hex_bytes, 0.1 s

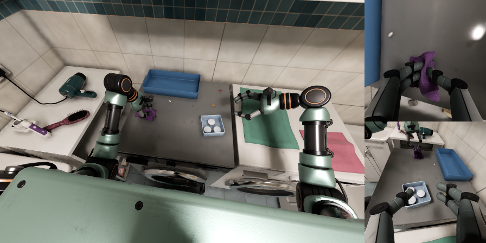R 239 449 364, -79 53 29, 22 -19 96, 46, tips 0 -32 145, 12 30 147, -12 30 147. L -177 552 416, 22 96 20, -7 22 -97, 3, tips 0 9 143, 12 -11 145, -12 -13 146. Base. Head 9 57. Camera 1482, 0 84 54, 100 0 0

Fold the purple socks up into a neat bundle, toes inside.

800800800800800800A268008008008008008008008008007F57A18597E07AE754FFF800800800800800800800800800800800800800800
